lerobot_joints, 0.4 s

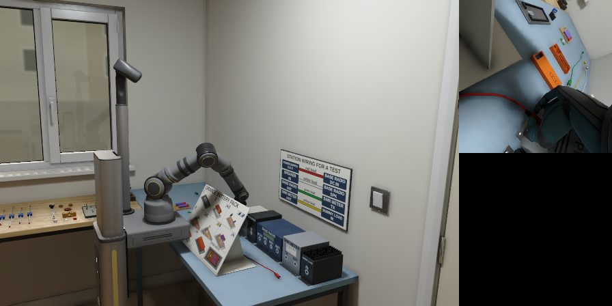R joints 39 50 38 105 -9 29 -101, 477 7 30, 19 -25 -95, -1 97 -26, 2, tips 15 27 91, 16 47 92, 5 38 53. Torso joints 587. Base. Camera -399 -1602 760, 44 88 -18, 89 -45 2
{"j1.pos": 38.8, "j2.pos": 50.1, "j3.pos": 37.8, "j4.pos": 104.7, "j5.pos": -8.7, "j6.pos": 29.0, "j7.pos": -101.2, "grip.pos": 3, "thumb_x.pos": 15.0, "thumb_y.pos": 27.5, "thumb_z.pos": 90.8, "index_x.pos": 15.6, "index_y.pos": 47.5, "index_z.pos": 91.6, "middle_x.pos": 5.5, "middle_y.pos": 37.5, "middle_z.pos": 52.8, "t1.pos": 586.6, "forward.pos": 0.0, "left.pos": 0.0, "turn_left.pos": 0.0}

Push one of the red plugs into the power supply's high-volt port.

{"j1.pos": 38.6, "j2.pos": 49.5, "j3.pos": 38.1, "j4.pos": 104.6, "j5.pos": -8.5, "j6.pos": 29.5, "j7.pos": -100.8, "grip.pos": 0, "thumb_x.pos": 15.2, "thumb_y.pos": 35.6, "thumb_z.pos": 87.4, "index_x.pos": 17.3, "index_y.pos": 38.8, "index_z.pos": 86.0, "middle_x.pos": 5.5, "middle_y.pos": 37.5, "middle_z.pos": 52.7, "t1.pos": 586.6, "forward.pos": 0.0, "left.pos": 0.0, "turn_left.pos": 0.0}
